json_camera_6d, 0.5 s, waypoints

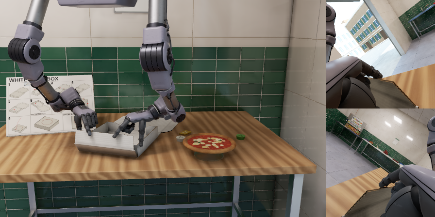R -142 122 1273, -40 92 5, -86 -36 -36, 73, tips 16 -14 122, 26 103 125, 5 44 74, -11 40 66, -27 37 60. L -319 110 1325, 23 96 -13, -59 24 77, 72, tips 16 13 123, 26 -103 125, 5 -44 74, -11 -40 67, -27 -37 60. Base. Camera 506, 0 -97 -24
{"right": {"position": [-0.142, 0.122, 1.273], "rotation": [0.309, 0.181, -0.934, -0.863, -0.359, -0.355], "gripper": 0.073, "thumb": [0.016, -0.014, 0.122], "index": [0.026, 0.103, 0.125], "middle": [0.005, 0.044, 0.074], "ring": [-0.011, 0.040, 0.066], "little": [-0.027, 0.037, 0.060]}, "left": {"position": [-0.319, 0.110, 1.325], "rotation": [-0.774, 0.105, -0.625, -0.589, 0.245, 0.770], "gripper": 0.072, "thumb": [0.016, 0.013, 0.123], "index": [0.026, -0.103, 0.125], "middle": [0.005, -0.044, 0.074], "ring": [-0.011, -0.040, 0.067], "little": [-0.027, -0.037, 0.060]}, "base": [0.000, 0.000, 0.000]}

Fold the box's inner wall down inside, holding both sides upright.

{"right": {"position": [-0.143, 0.116, 1.298], "rotation": [-0.086, 0.043, -0.995, -0.870, -0.490, 0.054], "gripper": 0.057, "thumb": [0.014, -0.007, 0.124], "index": [0.026, 0.104, 0.125], "middle": [0.005, 0.044, 0.074], "ring": [-0.011, 0.040, 0.067], "little": [-0.027, 0.038, 0.060]}, "left": {"position": [-0.304, 0.104, 1.344], "rotation": [-0.458, 0.022, -0.889, -0.828, 0.354, 0.435], "gripper": 0.058, "thumb": [0.014, 0.008, 0.124], "index": [0.026, -0.104, 0.125], "middle": [0.005, -0.044, 0.074], "ring": [-0.011, -0.040, 0.066], "little": [-0.027, -0.038, 0.060]}, "base": [0.000, 0.000, 0.000]}
